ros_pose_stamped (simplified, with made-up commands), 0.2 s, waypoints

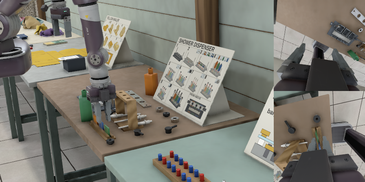R 357 -331 76, -1 1 -100, -99 -10 1, 24. L 325 300 301, 0 0 -100, 40 -92 0, 94. Base. Camera 63 -1848 615, 26 92 -28, 95 -29 -7
right_pose: {position: {x: 0.3570, y: -0.3313, z: 0.0760}, orientation: {x: 0.743, y: -0.670, z: -0.005, w: 0.000}}
right_gripper: {position: 0.0240}
left_pose: {position: {x: 0.3255, y: 0.2997, z: 0.3008}, orientation: {x: 0.979, y: 0.204, z: 0.001, w: 0.000}}
left_gripper: {position: 0.0940}
base: {forward: 0.0000, left: 0.0000, turn_left: 0.000}

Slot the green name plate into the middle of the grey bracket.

right_pose: {position: {x: 0.3588, y: -0.3286, z: 0.0740}, orientation: {x: 0.743, y: -0.669, z: -0.002, w: 0.001}}
left_pose: {position: {x: 0.3254, y: 0.2998, z: 0.3008}, orientation: {x: 0.979, y: 0.204, z: 0.001, w: 0.001}}
